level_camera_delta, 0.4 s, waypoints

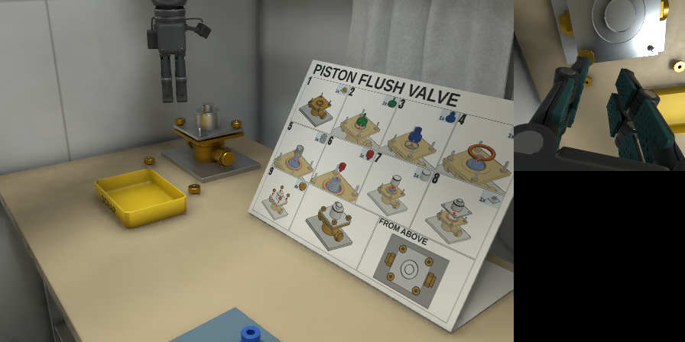R -179 268 1102, -1 100 0, 17 1 -98, 32. Camera 437, 0 38 92, 100 0 0

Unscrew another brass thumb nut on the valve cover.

R593500501500595501500
